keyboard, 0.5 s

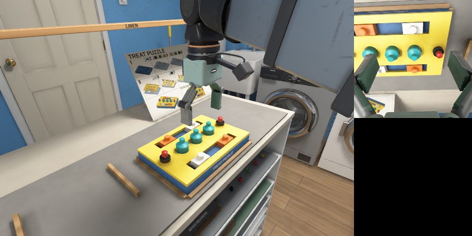R 50 206 403, 0 100 0, -71 0 -71, 96. Camera 387, -2 46 89, 100 4 0

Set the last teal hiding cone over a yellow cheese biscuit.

esc
